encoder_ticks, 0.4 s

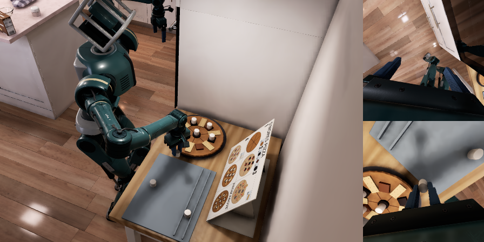R joints 107 62 -117 118 -89 76 -78, 393 -270 88, 0 -1 -100, -73 -68 1, 22. L joints 47 131 -36 127 122 -87 40, 221 444 264, 1 0 -100, 52 -85 0, 110. Torso joints 406. Base. Camera 458 -1181 1176, -4 71 -70, 100 8 3
3264,2749,716,3392,1039,2914,1157,22,2578,3538,1637,3495,3433,1059,2505,110,406,0,0,2048

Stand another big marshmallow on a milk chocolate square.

3223,2501,767,3363,1065,2880,1370,20,2579,3538,1635,3496,3432,1061,2505,110,407,0,0,2048
